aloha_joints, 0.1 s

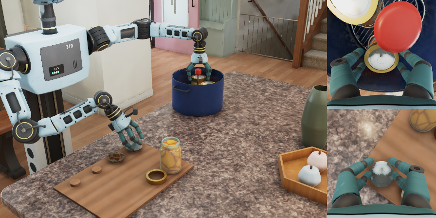R joints 32 12 -55 104 20 -80 116, 483 50 48, 46 31 -83, 56 -83 0, 30, tips 18 -24 130, 19 22 130, -19 31 131, -19 -31 131. L joints 129 90 -131 74 -90 88 -156, 383 622 133, 0 0 -100, -77 -64 0, 75, tips 19 46 131, 19 -45 131, -19 -45 131, -19 45 131. Torso joints 794. Base. Camera 1426 -877 808, -59 69 -42, 76 64 -2
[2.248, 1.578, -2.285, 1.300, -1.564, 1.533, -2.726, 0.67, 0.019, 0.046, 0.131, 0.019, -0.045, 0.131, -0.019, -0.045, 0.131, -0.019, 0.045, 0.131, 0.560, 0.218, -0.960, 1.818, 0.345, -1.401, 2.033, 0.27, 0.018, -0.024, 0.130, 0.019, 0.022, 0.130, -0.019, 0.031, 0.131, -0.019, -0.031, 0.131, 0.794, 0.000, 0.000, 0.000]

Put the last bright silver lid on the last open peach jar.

[2.260, 1.581, -2.270, 1.303, -1.574, 1.560, -2.725, 0.66, 0.019, 0.045, 0.131, 0.019, -0.045, 0.131, -0.019, -0.046, 0.131, -0.019, 0.046, 0.131, 0.570, 0.215, -0.951, 1.829, 0.355, -1.422, 2.031, 0.35, 0.018, -0.028, 0.131, 0.019, 0.029, 0.131, -0.019, 0.028, 0.131, -0.019, -0.028, 0.131, 0.794, 0.000, 0.000, 0.000]
